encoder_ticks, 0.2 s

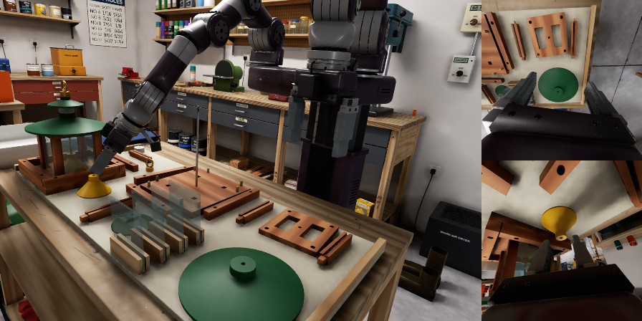R joints -13 60 54 25 -60 25 92, 640 -138 888, 52 -26 -82, 44 90 0, 42. L joints 26 21 28 104 0 28 -26, 382 346 1047, 0 0 -100, 0 100 0, 94. Torso joints 843. Base. Camera 810 690 1175, -58 -75 -31, -80 59 7
1900,2729,2661,2328,1360,2331,3093,42,2344,2286,2361,3226,2048,2367,1752,94,843,0,0,2048

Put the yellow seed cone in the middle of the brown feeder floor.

1905,2752,2640,2323,1365,2329,3082,42,2343,2286,2361,3225,2048,2367,1753,94,843,0,0,2048
